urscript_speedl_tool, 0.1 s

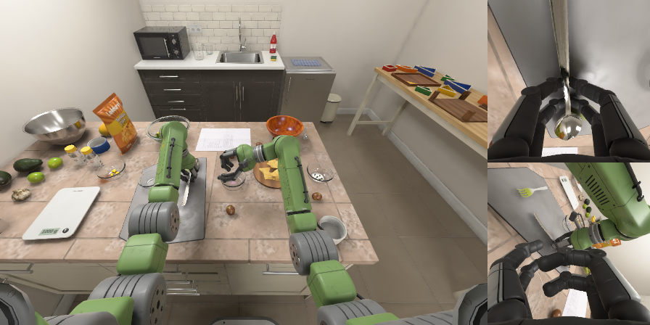R -96 481 473, -92 38 7, -32 -85 43, 8, tips 18 -45 143, 18 -22 97, -18 -22 97, -18 -54 146. L -242 626 532, 1 100 5, -100 0 7, 0, tips 19 3 144, 18 -5 145, -18 -4 145, -18 5 145. Base. Head 0 45. Camera 643, 0 71 71, 100 0 0

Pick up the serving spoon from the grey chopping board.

speedl(in_tool([0.021, 0.005, 0.108, 0.05, 0.11, -0.05]), a=5) # right
rq_move(240) # right
set_thumb([0.000, 0.000, 0.000]) # right
set_index([0.000, 0.000, 0.000]) # right
set_middle([0.000, 0.000, 0.000]) # right
set_ring([0.000, 0.000, 0.000]) # right
speedl(in_tool([0.005, 0.000, -0.033, -0.03, 0.23, 0.00]), a=5) # left
rq_move(255) # left
set_thumb([0.000, 0.000, 0.000]) # left
set_index([0.000, 0.000, 0.000]) # left
set_middle([0.000, 0.000, 0.000]) # left
set_ring([0.000, 0.000, 0.000]) # left
set_base([0.000, 0.000, 0.00])
set_head([0.00, 0.00])
